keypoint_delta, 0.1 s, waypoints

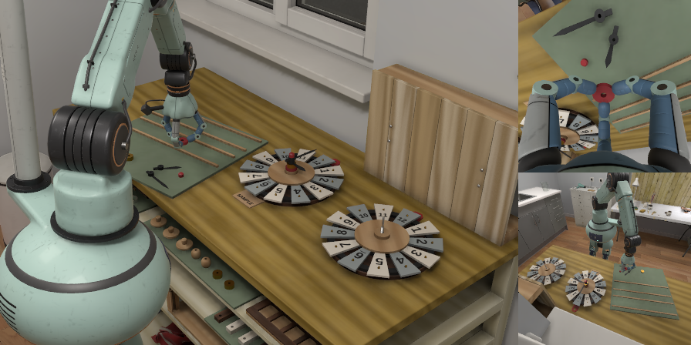R -211 887 1644, 0 100 0, 17 0 99, 26, tips 0 -22 132, 18 10 132, -19 10 132. Base. Camera 974, 0 51 86, 100 0 0

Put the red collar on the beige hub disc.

R545496470503500514498500485t500503499i496498498m504497498 B500501500
